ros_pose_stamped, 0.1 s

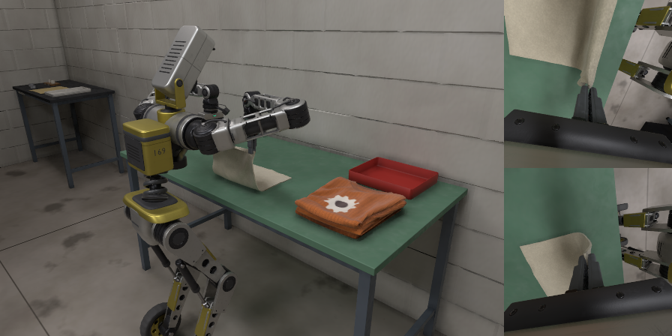R 317 -131 995, -5 0 -100, -100 -5 5, 4. L 304 133 994, -5 0 -100, -100 -5 5, 2. Base. Camera -664 -1265 1506, 61 71 -36, 75 -66 -2
right_pose: {position: {x: 0.3170, y: -0.1306, z: 0.9946}, orientation: {x: 0.725, y: -0.688, z: -0.016, w: 0.018}}
right_gripper: {position: 0.0038}
left_pose: {position: {x: 0.3041, y: 0.1334, z: 0.9937}, orientation: {x: 0.725, y: -0.688, z: -0.017, w: 0.019}}
left_gripper: {position: 0.0023}
base: {forward: 0.0000, left: 0.0000, turn_left: 0.000}

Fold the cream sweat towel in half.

right_pose: {position: {x: 0.3376, y: -0.1297, z: 0.9844}, orientation: {x: 0.723, y: -0.690, z: -0.025, w: 0.027}}
right_gripper: {position: 0.0000}
left_pose: {position: {x: 0.3264, y: 0.1340, z: 0.9847}, orientation: {x: 0.723, y: -0.690, z: -0.025, w: 0.029}}
left_gripper: {position: 0.0000}
